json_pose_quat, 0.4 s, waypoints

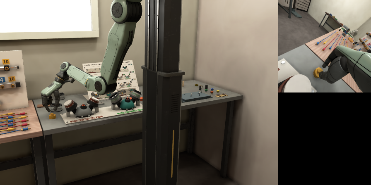R 396 -416 54, 0 1 -100, 99 17 0, 7, tips 20 38 149, 21 74 150, 8 52 89, -13 48 80. Base. Camera 576 1116 568, -43 -86 -27, -89 45 0
{"arm": {"position": [0.396, -0.416, 0.054], "rotation": [0.001, -0.644, -0.765, -0.003], "gripper": 0.007, "thumb": [0.020, 0.038, 0.149], "index": [0.021, 0.074, 0.150], "middle": [0.008, 0.052, 0.089], "ring": [-0.013, 0.048, 0.080]}, "base": [0.000, 0.000, 0.000]}

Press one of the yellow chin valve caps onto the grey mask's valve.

{"arm": {"position": [0.396, -0.416, 0.031], "rotation": [0.001, -0.644, -0.765, 0.003], "gripper": 0.000, "thumb": [0.019, 0.043, 0.149], "index": [0.021, 0.070, 0.150], "middle": [0.007, 0.052, 0.090], "ring": [-0.014, 0.048, 0.079]}}
